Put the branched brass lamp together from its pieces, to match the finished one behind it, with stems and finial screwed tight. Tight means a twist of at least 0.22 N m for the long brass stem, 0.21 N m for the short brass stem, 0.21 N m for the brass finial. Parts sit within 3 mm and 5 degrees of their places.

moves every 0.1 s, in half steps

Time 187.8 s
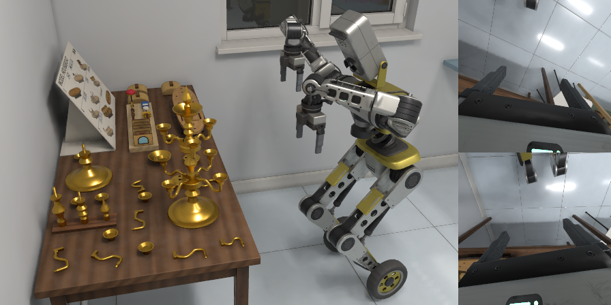C530 R560676691500600500541500409110e566636761 L567695604500600500541500409110e633652579

hold
hold
L496502500500500502500
L490504501501502506500
L484506504501502510500
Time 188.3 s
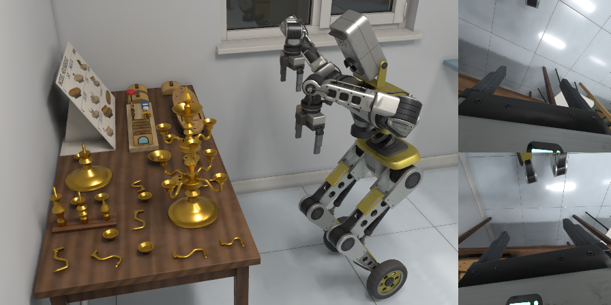C530 R560676691500600500541500409110e566636761 L565696605497600500540501408110e633652579

L478506504504502514500
L475508507504504518500
L469510507504506520500
L461510510505506524500
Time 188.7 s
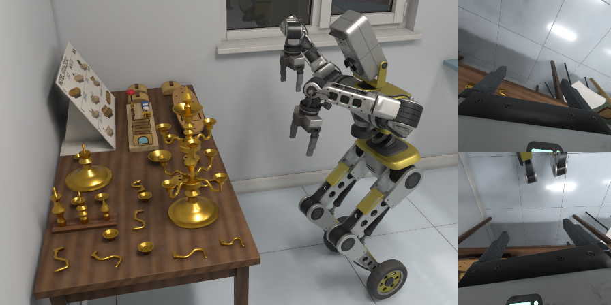C530 R560676691500600500541500409110e566636761 L559698606484599504536509407110e634654578

L455506513505506528500
L453502515506508534500
L450500518506510536500e511512489
L448494522506512540500e511512491
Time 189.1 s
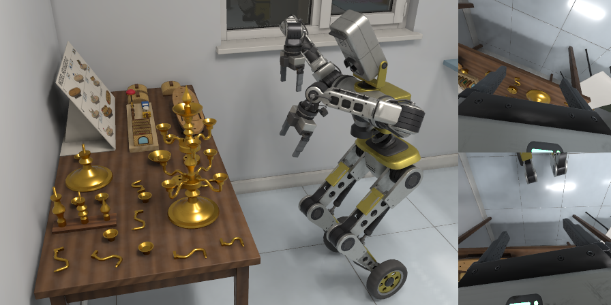C530 R560676691500600500541500409110e566636761 L549698610461592509526521406110e635657575

L447486526507514544500e513516489
L449478530509514545500
L451466532509516549500
L451454533508518553500
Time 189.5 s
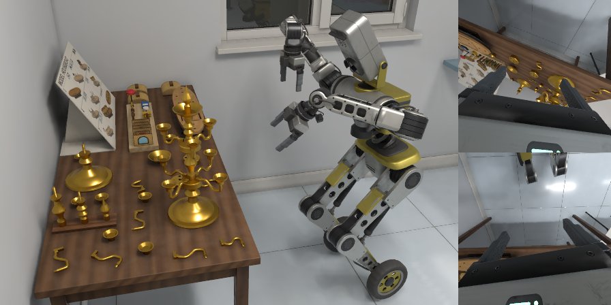C530 R560676691500600500541500409110e566636761 L538692616434572520506532406110e637661573

L455440533504520558500e515518488
L462422534503520562500e517512490
L471402533499522568500e517512490
L482382534494524575500e515510492
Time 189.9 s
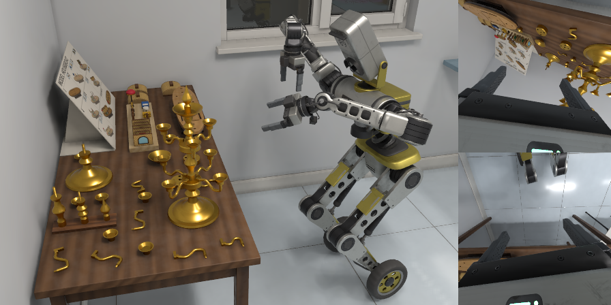C530 R560676691500600500541500409110e566636761 L530674623412534533476528407110e640664571

L496364533487526580500e515504494
L514352537477528583500e514498498
L530352539469528584500e512492501
L545366541463526581500e508490503
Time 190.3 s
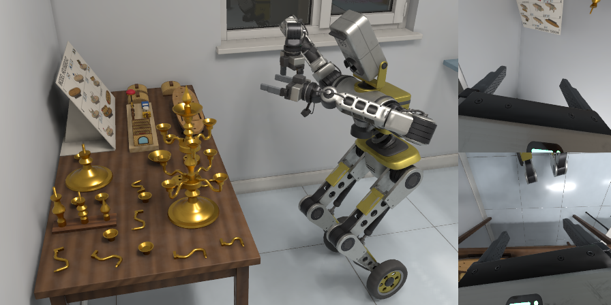C530 R560676691500600500541500409110e566636761 L534644632414488550451487414110e643663570

L558386548456526573500e508486503
L568410551451526568500e507486505
L572436554446528562500e507486505
L572464552442526557500e509486505
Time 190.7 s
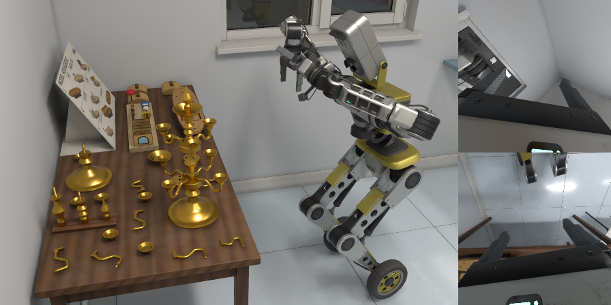C530 R560676691500600500541500409110e566636761 L549626643437474573456434439110e645660571

L568488549437524551500e507482507
L561512540434522543500e507482507
L551530529433520535500e507484507
L544544513433516529500e507484507
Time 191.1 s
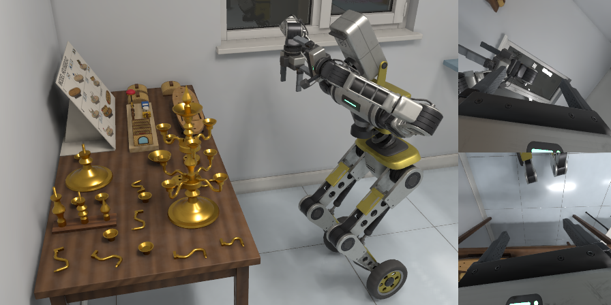C530 R560676691500600500541500409110e566636761 L561630650455499589475404486110e647656573

L532554499432512524500e509484507
L522558483432508520500e509484507
L515560468433504515500e507484509
L507554455435498511500e509486507
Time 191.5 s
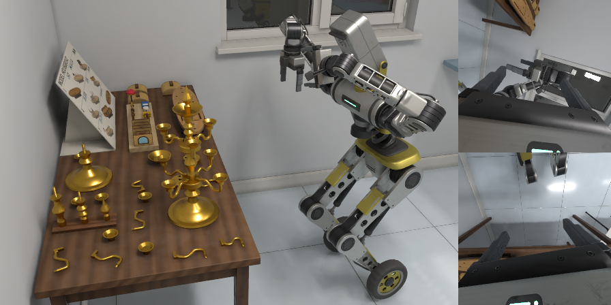C530 R560676691500600500541500409110e566636761 L566642646457537582488407535110e649653574

L502548443438494507500e507486507
L499542436444492504500e507488507
L499534432448488502500e509488507
L500526430452486501500e509488507
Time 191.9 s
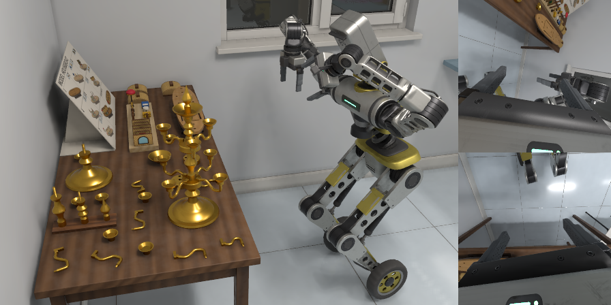C530 R560676691500600500541500409110e566636761 L566650632450565558487428569110e651651576

L503518431456486501500e507490505
L501512432462484498500e505492506
L501504436466484498500e505490506
L504502443472484497500e505492506
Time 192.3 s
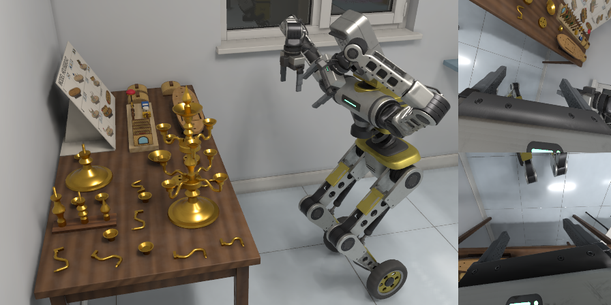C530 R560676691500600500541500409110e566636761 L566653617446578532477450584110e652649577

L505500451476486499500e504494504
L506498459480488498500e504496504
L505498469486492500500
L504498477490494499500
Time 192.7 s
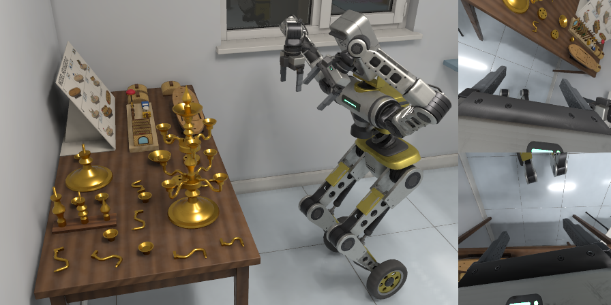C530 R560676691500600500541500409110e566636761 L567652609444581517470461587110e653648577

L502498486494496499500
hold
L500500498
hold
